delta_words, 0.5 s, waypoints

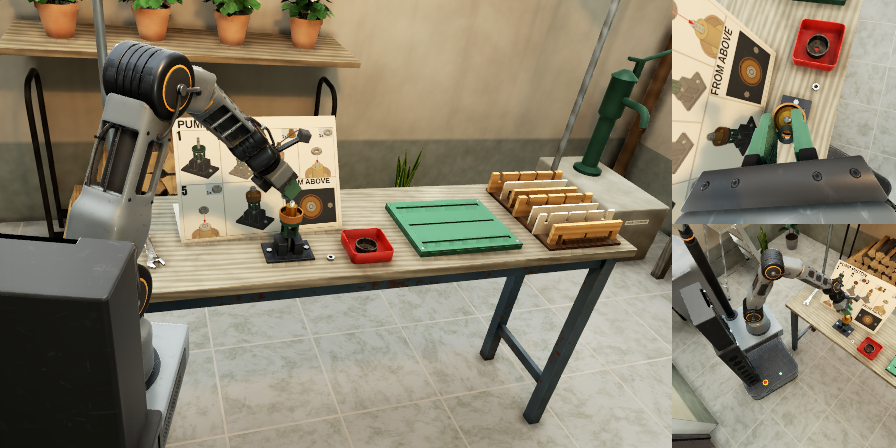R -34 595 1105, 50 76 41, 64 0 -77, 21. Base. Camera 778, 7 52 85, 99 -12 0

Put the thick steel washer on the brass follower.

R right 15 down 7 away 11 tipaway 0 close 4 B500500500
